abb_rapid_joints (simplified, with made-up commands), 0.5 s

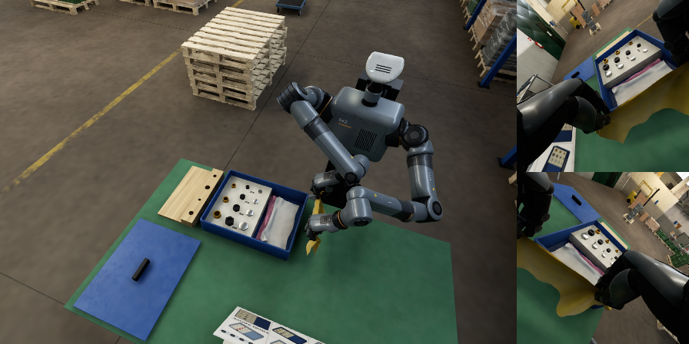R joints 120 35 -105 104 -77 95 -27, 415 -27 1047, 0 -1 -100, 32 -95 1, 0, tips 16 34 124, 24 48 124, 6 48 124, -13 47 121. L joints 52 39 -35 103 75 -79 -13, 580 28 1047, 0 0 -100, -32 95 0, 0, tips 18 -41 123, 24 -57 124, 6 -53 125, -13 -49 121. Torso joints 683. Base. Camera 1148 78 1985, -58 -31 -76, -50 86 3
T_ROB_R: MoveAbsJ [120.1,35.0,-105.2,103.9,-77.4,95.3,-26.7], v10, fine, tool0;
T_ROB_R: g_MoveTo 0.0;
T_ROB_R: Set_thumb [15.7,33.5,123.7];
T_ROB_R: Set_index [23.6,48.0,124.1];
T_ROB_R: Set_middle [5.6,47.8,123.9];
T_ROB_R: Set_ring [-12.6,47.1,121.0];
T_ROB_L: MoveAbsJ [51.6,38.8,-34.9,103.4,75.3,-79.0,-13.0], v10, fine, tool0;
T_ROB_L: g_MoveTo 0.0;
T_ROB_L: Set_thumb [17.6,-41.3,122.9];
T_ROB_L: Set_index [24.4,-57.0,123.9];
T_ROB_L: Set_middle [5.6,-52.8,124.7];
T_ROB_L: Set_ring [-12.8,-49.3,121.1];
Set_torso [683.1];
Set_base [0.0,0.0,0.0];

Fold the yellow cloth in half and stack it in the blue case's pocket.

T_ROB_R: MoveAbsJ [117.2,37.4,-108.3,108.5,-78.8,92.9,-19.8], v100, fine, tool0;
T_ROB_R: g_MoveTo 0.3;
T_ROB_R: Set_thumb [17.5,43.4,120.9];
T_ROB_R: Set_index [23.5,42.9,122.1];
T_ROB_R: Set_middle [5.6,46.9,123.2];
T_ROB_R: Set_ring [-13.1,47.0,121.1];
T_ROB_L: MoveAbsJ [52.4,33.2,-40.0,100.1,73.0,-76.3,-15.6], v150, fine, tool0;
T_ROB_L: Set_thumb [17.5,-49.1,120.2];
T_ROB_L: Set_index [24.4,-54.8,123.4];
T_ROB_L: Set_middle [5.6,-48.8,123.0];
T_ROB_L: Set_ring [-12.8,-49.2,121.1];
